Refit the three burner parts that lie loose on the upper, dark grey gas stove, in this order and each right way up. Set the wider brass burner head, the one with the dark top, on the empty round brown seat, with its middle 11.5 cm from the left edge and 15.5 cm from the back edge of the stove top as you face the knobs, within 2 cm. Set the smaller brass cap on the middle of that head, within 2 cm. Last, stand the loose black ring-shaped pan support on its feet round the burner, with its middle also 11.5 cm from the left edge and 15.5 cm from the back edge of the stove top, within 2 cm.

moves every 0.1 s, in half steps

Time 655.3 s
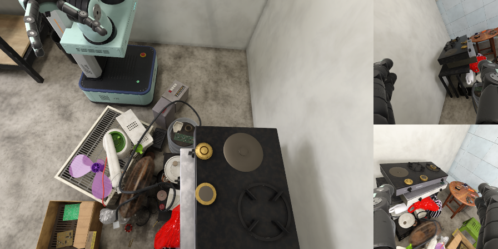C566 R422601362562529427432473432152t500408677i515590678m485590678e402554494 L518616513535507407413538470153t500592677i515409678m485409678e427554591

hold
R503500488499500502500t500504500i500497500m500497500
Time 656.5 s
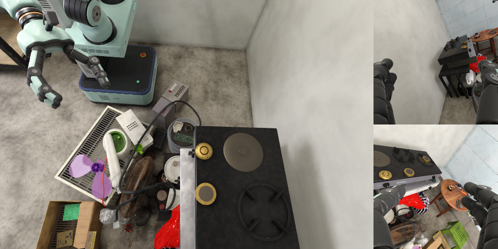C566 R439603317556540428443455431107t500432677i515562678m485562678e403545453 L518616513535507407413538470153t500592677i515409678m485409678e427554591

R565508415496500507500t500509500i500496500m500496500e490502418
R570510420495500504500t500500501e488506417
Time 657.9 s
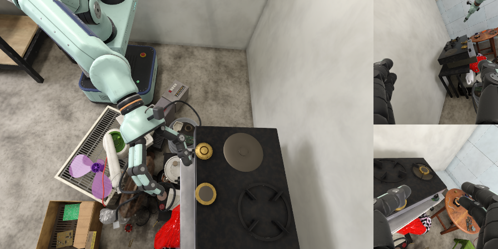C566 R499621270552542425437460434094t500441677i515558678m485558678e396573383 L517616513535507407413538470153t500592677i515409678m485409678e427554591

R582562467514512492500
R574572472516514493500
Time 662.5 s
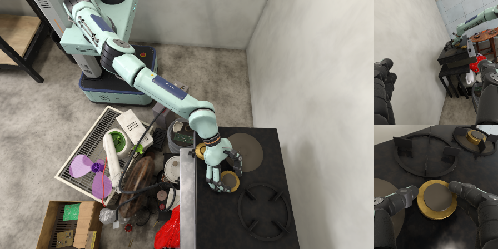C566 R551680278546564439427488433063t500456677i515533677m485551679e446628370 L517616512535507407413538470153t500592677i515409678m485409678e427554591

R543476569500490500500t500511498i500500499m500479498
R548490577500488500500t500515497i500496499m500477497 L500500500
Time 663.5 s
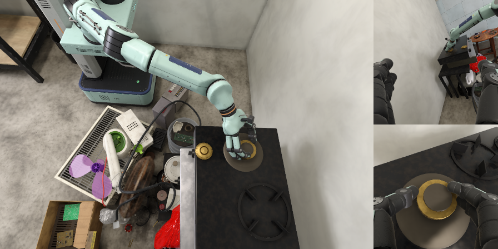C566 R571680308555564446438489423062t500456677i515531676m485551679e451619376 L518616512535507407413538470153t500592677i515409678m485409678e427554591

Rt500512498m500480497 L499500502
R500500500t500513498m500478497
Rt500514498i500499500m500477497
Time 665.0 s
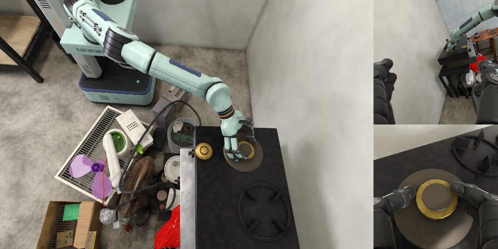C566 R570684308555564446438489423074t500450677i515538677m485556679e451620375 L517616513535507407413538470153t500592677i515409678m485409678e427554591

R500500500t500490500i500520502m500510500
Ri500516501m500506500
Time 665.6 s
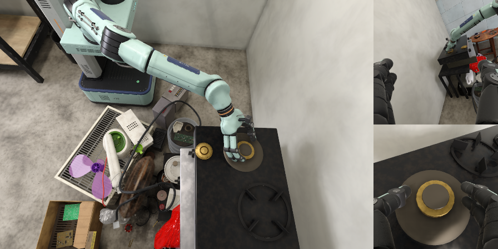C566 R569682309555564446438489423094t500442677i515556678m485563679e449618375 L518616512535507407413538470153t500592677i515409678m485409678e427554591

R441454510504506505500m500494500
R416468505506508506500m500491500
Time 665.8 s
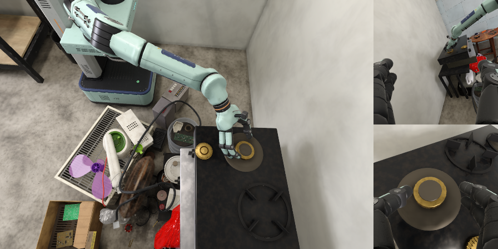C566 R561676310552566446436489424089t500445677i515553678m485560679e444611374 L517616513535507407413538470153t500592677i515409678m485409678e427554591

R402484498508510507500t500499500i500498500m500500499
R397494498507510508500t500509499i500491499m500495499
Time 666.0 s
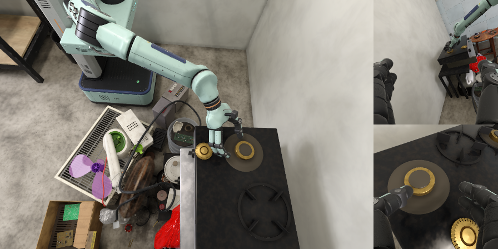C566 R553675310550567445434489426087t500446677i515553678m485557679e437603373 L517616513535507407413538470153t500592677i515409678m485409678e427554591

R397494498508510509500t500501500i500499500m500499500
R402494498508510509500i500501500m500495500e439450501
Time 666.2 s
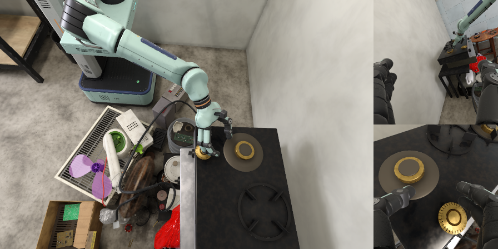C566 R539674310545571445431489429080t500449676i515549678m485556678e430596373 L517616513535507407413538470153t500592677i515409678m485409678e427554591

R409494498508510507500t500497500i500503500m500495500e445458503
R428498500506508506500t500498500i500502500m500497500e458468505
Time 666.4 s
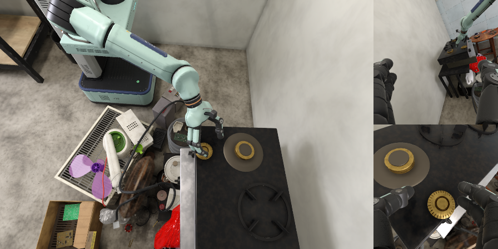C566 R532673310542572445429489430083t500447677i515551678m485554678e424592374 L517616513535507407413538470153t500592677i515409678m485409678e427554591

R450498499504506505500
R473500498502504504500t500499500i500501500
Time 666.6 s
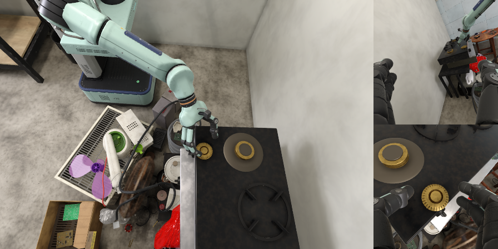C566 R526673309540574445428489432083t500447677i515552678m485553678e421589375 L517616513535507407413538470153t500592677i515409678m485409678e427554591

hold
hold
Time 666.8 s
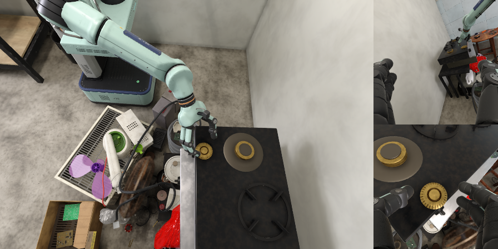C566 R525673309539574445427488432083t500446677i515552678m485553678e420588375 L517616513535507407413538470153t500592677i515409678m485409678e427554591

R500500500502500501500
hold
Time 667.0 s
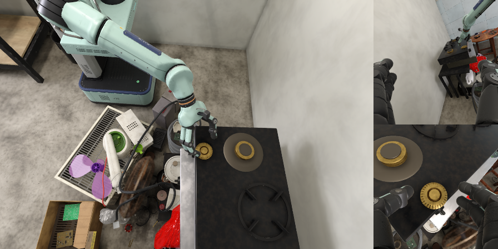C566 R525673309539574446427489432083t500446677i515552678m485553678e420588375 L517616513535507407413538470153t500592677i515409678m485409678e427554591

hold
R504516498
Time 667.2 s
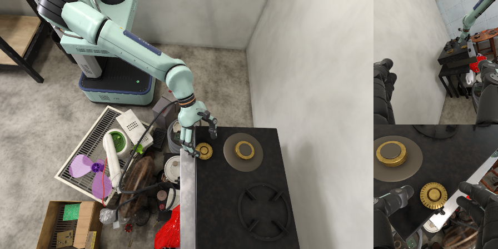C566 R525673309539574446427489432083t500446677i515552678m485553678e420589375 L517616513535507407413538470153t500592677i515409678m485409678e427554591

R508530493
R511544490
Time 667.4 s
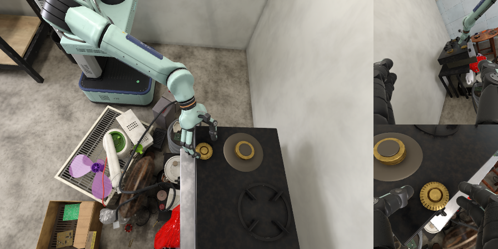C566 R526676309539575446427489432083t500446677i515552678m485553678e422591374 L517616513535507407413538470153t500592677i515409678m485409678e427554591

R512544488t500502500i500498500m500498500
R511538490t500505500i500495500m500495500
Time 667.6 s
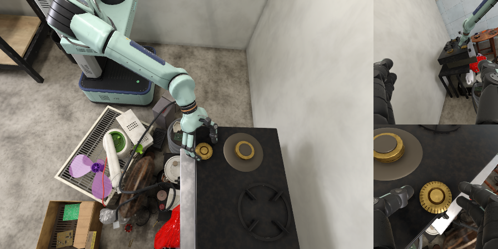C566 R527681308539575446428489432083t500446677i515552678m485553678e423594372 L517616513535507407413538470153t500592677i515409678m485409678e427554591

R507530492t500509500i500491500m500492500
R504516498t500511500i500489500m500489500
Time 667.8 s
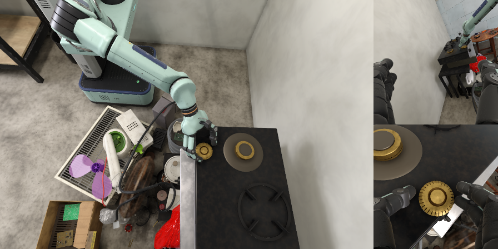C566 R528685307539575446427489432075t500451677i515548678m485549678e425596371 L517616513535507407413538470153t500592677i515409678m485409678e427554591

Rt500512500i500488500m500488500
Rt500503500i500498500m500497500
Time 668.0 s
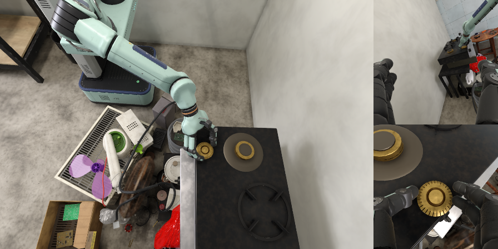C566 R529685307539574446428489432062t500457677i515540678m485543678e425596371 L517616513535507407413538470153t500592677i515409678m485409678e427554591

R498504499t500512497i500492498m500491498
Rt500523494i500485496m500482496
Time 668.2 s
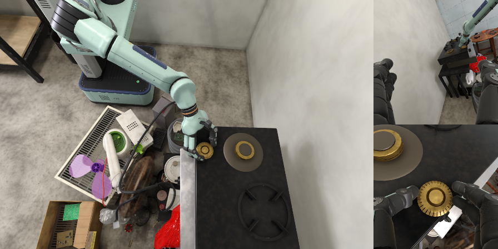C566 R529685307539574446428489432062t500457677i515539678m485544678e425596371 L517616513535507407413538470153t500592677i515409678m485409678e427554591

Rt500531491i500479495m500476495
Rt500527492m500475495
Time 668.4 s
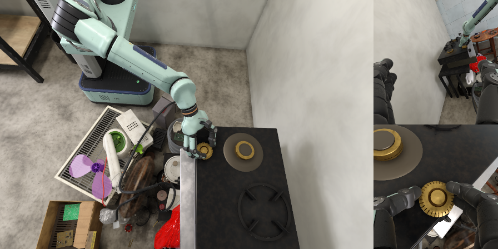C566 R528685307539574446428489432052t500462676i515527675m485545678e425596371 L517616513535507407413538470153t500592677i515409678m485409678e427554591

Rt500529491i500487497m500467493
Rt500522494i500496499m500469494
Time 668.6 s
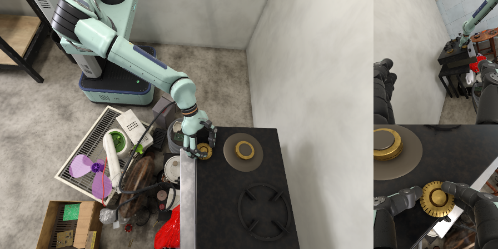C566 R528685307539574446428488432046t500464675i515518673m485547678e425596371 L517616513535507407413538470153t500592677i515409678m485409678e427554591

Rt500519496i500501501m500472496
R500498500t500515497i500506502m500475496
R500482500t500514497i500507502m500477497
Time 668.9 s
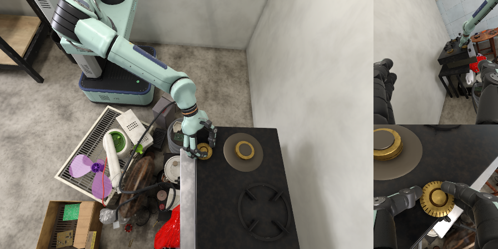C566 R528685307539574446428488432047t500463676i515519674m485547678e425596371 L517616513535507407413538470153t500592677i515409678m485409678e427554591

R504462500t500509499i500509503m500481498
R525440501500498500500t500509498i500506502
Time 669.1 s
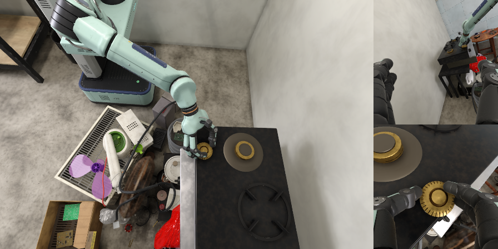C566 R528683306539575446427489432049t500463676i515523675m485547678e425595372 L518616512535507407413538470153t500592677i515409678m485409678e427554591

R549436503500494500500t500512497i500502500m500476496
R577460503500492500500t500515496i500498499m500476496
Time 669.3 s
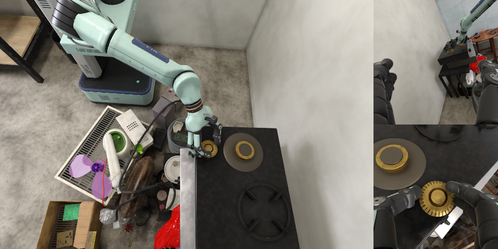C566 R533675307540575447429489431052t500462676i515527676m485546678e427595373 L517616513535507407413538470153t500592677i515409678m485409678e427554591

R596486503500490500500t500516496i500497499m500475496e563560495
R604500505500490500500t500517496i500497500e574572499
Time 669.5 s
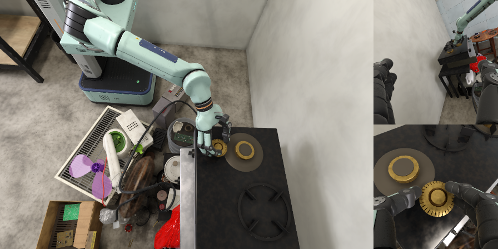C566 R544673307542575449431489428051t500462676i515525675m485546678e433601372 L517616513535507407413538470153t500592677i515409678m485409678e427554591

R602500504498490499500
R592498505497492498500t500516496
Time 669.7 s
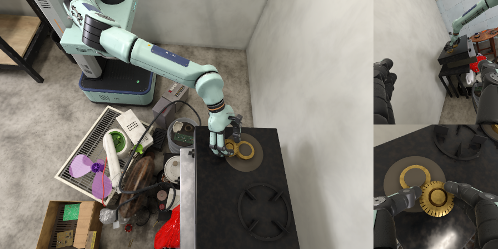C566 R554673308543575450434489426050t500462676i515524675m485546678e442609373 L517616513535507407413538470153t500592677i515409678m485409678e427554591

R577500503498492499500t500515496i500501500m500478496
R566502502498494499500t500513497i500502500m500479497
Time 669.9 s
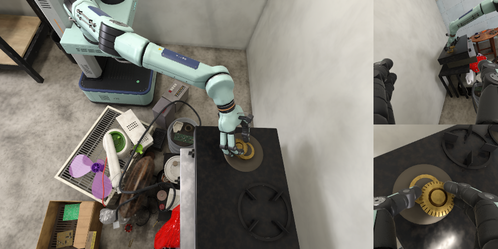C566 R563673308545575452436489424050t500462676i515523675m485546678e450616376 L518616513535507407413538470153t500592677i515409678m485409678e427554591

R550508501m500480497
R536510502m500477496
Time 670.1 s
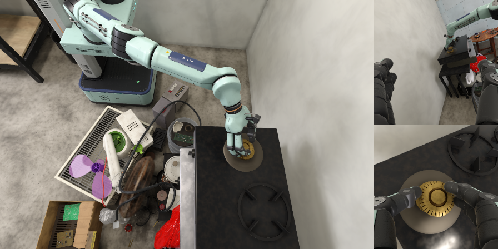C566 R569674308545575452437489423051t500462676i515525675m485546679e457622380 L518616513535507407413538470153t500592677i515409678m485409678e427554591

R519504499t500514497m500476496
Rt500515497i500499500
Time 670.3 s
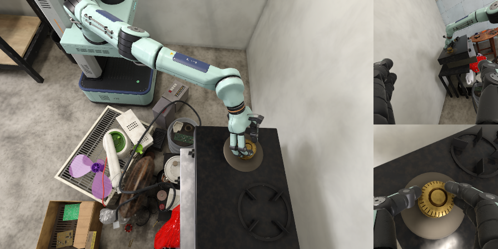C566 R571675308545575452437489423051t500462676i515525675m485546678e460624382 L517616513535507407413538470153t500592677i515409678m485409678e427554591

Rm500475496
hold
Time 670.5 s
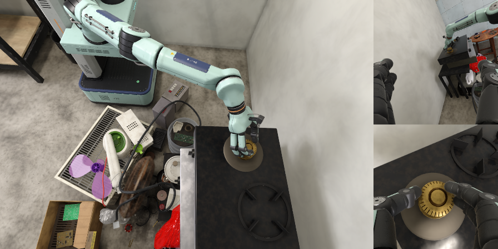C566 R571675308546575452437489423051t500462676i515525675m485546679e460625382 L517616513535507407413538470153t500592677i515409678m485409678e427554591

Rm500477496
Rt500514497i500501501m500480497
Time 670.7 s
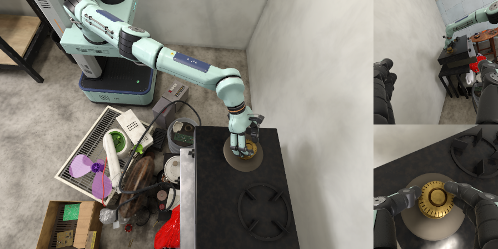C566 R571675308546575452437489423051t500462677i515524675m485546679e460624382 L517616513535507407413538470153t500592677i515409678m485409678e427554591

R497506501
R496514500i500501500
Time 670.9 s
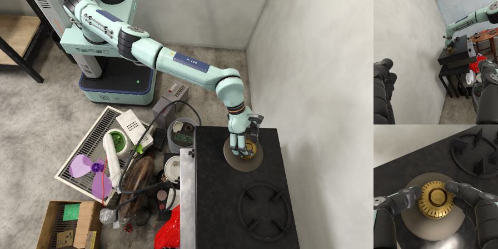C566 R571676308546575452437489423051t500462677i515525676m485546679e460624382 L517616513535507407413538470153t500592677i515409678m485409678e427554591

R496518500500498500500t500513497i500501500
R497516501t500512497m500481497
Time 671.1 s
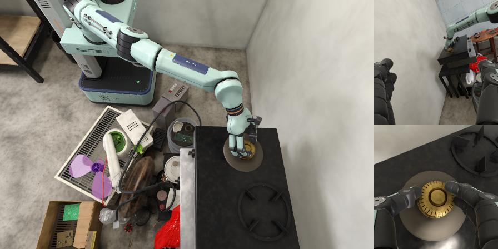C566 R570678308546575452438488423051t500462677i515525676m485546679e459625381 L517616513535507407413538470153t500592677i515409678m485409678e427554591

R499510502t500505499m500492499
R499506502t500499500m500500501
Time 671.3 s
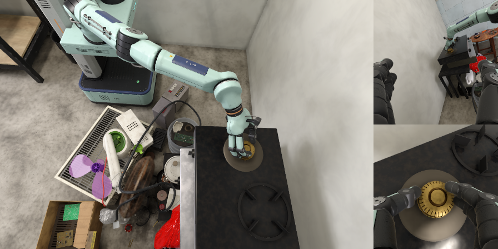C566 R570679308546574452438488423052t500461677i515526676m485546679e458625380 L517616513535507407413538470153t500592677i515409678m485409678e427554591

R500504500m500501500
Ri500501500
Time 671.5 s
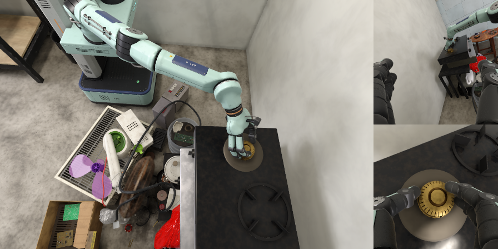C566 R570679308546575452438488423054t500460677i515526676m485548679e458625380 L517616513535507407413538470153t500592677i515409678m485409678e427554591

Rt500499500i500502501m500501500
Rt500498500i500503500m500502500
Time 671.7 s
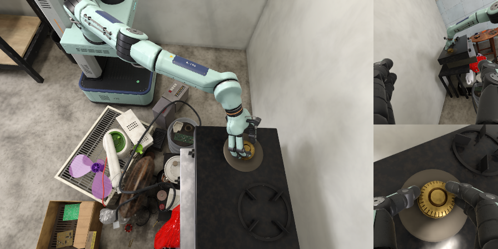C566 R570679308546575452438489423055t500460677i515526676m485548679e458625380 L517616513535507407413538470153t500592677i515409678m485409678e427554591

Rt500494500i500508501m500506500
Rt500490500i500515501m500508499
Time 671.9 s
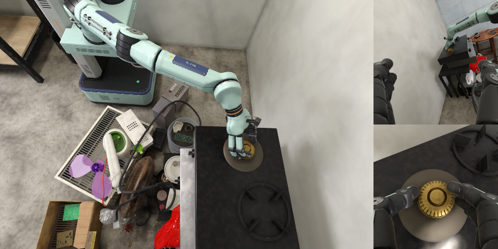C566 R570679308546575452438489423059t500457677i515529676m485550679e458625380 L517616513535507407413538470153t500592677i515409678m485409678e427554591

Rt500489499i500521501m500510499
Rt500492500i500518501
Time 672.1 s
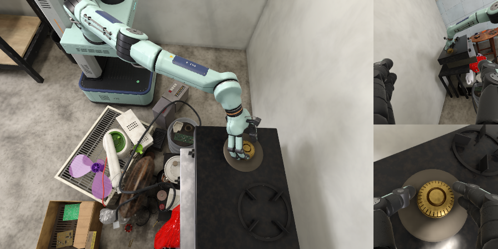C566 R570679308546575452438489423078t500449676i515543678m485557678e458625380 L517616513535507407413538470153t500592677i515409678m485409678e427554591

Rt500496500m500503500
R499490502m500499500
